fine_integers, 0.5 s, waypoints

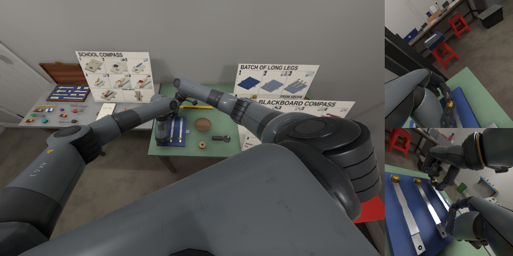R 564 -88 21, -2 14 -99, -14 98 14, 0, tips 35 77 94, 30 110 120, 6 40 65, -13 38 59. L 447 10 24, 0 0 -100, 92 -38 0, 2, tips 18 -32 107, 25 -58 109, 6 -45 63, -14 -43 57. Base. Head -24 61. Camera 109 -26 696, 44 -19 -88, -40 -92 0
56435,-8794,2059,2149,-31146,-2219,0,3499,7720,9413,2953,10985,12001,560,4021,6492,-1303,3777,5948,44685,1011,2437,26123,17408,-49,234,1758,-3243,10726,2490,-5767,10938,560,-4488,6333,-1356,-4291,5682,0,0,0,-4130,10726

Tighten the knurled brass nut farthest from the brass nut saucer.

56451,-8851,1891,2148,-31154,-2122,0,3496,7704,9428,2950,10717,12184,560,3957,6497,-1278,3781,5938,44607,1173,2332,29930,9551,-70,0,1809,-3830,10490,2440,-5104,10573,560,-4490,6323,-1334,-4213,5733,0,3,-5,-4123,10725
